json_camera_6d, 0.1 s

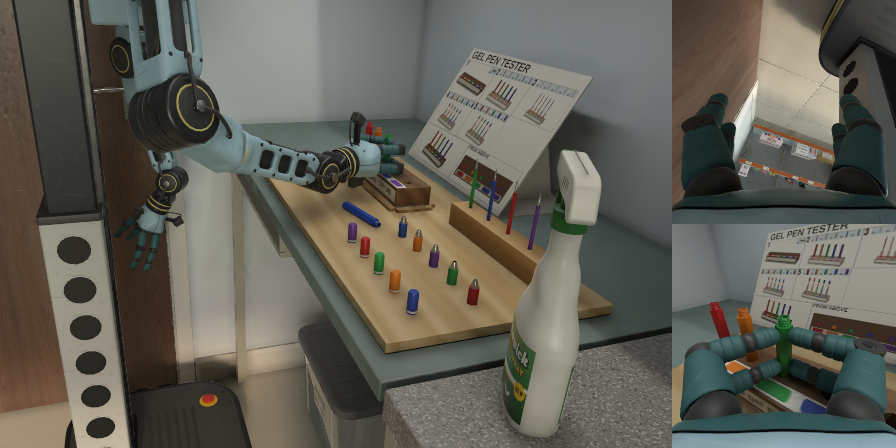R 110 -152 1162, 65 -27 70, 75 29 -59, 6, tips 19 -11 109, 19 11 108, -19 11 108, -19 -11 108. L -530 68 1494, -54 80 25, 54 57 -62, 112, tips 19 66 131, 19 -66 131, -19 -66 131, -19 66 131. Base. Camera 1323, 5 -92 -40
{"right": {"position": [0.110, -0.152, 1.162], "rotation": [0.044, -0.917, -0.397, 0.755, 0.291, -0.588], "gripper": 0.006, "thumb": [0.019, -0.011, 0.109], "index": [0.019, 0.011, 0.108], "middle": [-0.019, 0.011, 0.108], "ring": [-0.019, -0.011, 0.108]}, "left": {"position": [-0.530, 0.068, 1.494], "rotation": [0.640, 0.200, 0.742, 0.542, 0.567, -0.620], "gripper": 0.112, "thumb": [0.019, 0.066, 0.131], "index": [0.019, -0.066, 0.131], "middle": [-0.019, -0.066, 0.131], "ring": [-0.019, 0.066, 0.131]}, "base": [0.000, 0.000, 0.000]}

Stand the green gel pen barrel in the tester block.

{"right": {"position": [0.110, -0.151, 1.162], "rotation": [0.045, -0.917, -0.396, 0.759, 0.289, -0.583], "gripper": 0.014, "thumb": [0.019, -0.016, 0.108], "index": [0.019, 0.016, 0.108], "middle": [-0.019, 0.016, 0.108], "ring": [-0.019, -0.016, 0.108]}, "left": {"position": [-0.530, 0.068, 1.493], "rotation": [0.639, 0.200, 0.742, 0.542, 0.568, -0.620], "gripper": 0.112, "thumb": [0.019, 0.066, 0.131], "index": [0.019, -0.066, 0.131], "middle": [-0.019, -0.066, 0.131], "ring": [-0.019, 0.066, 0.131]}, "base": [0.000, 0.000, 0.000]}
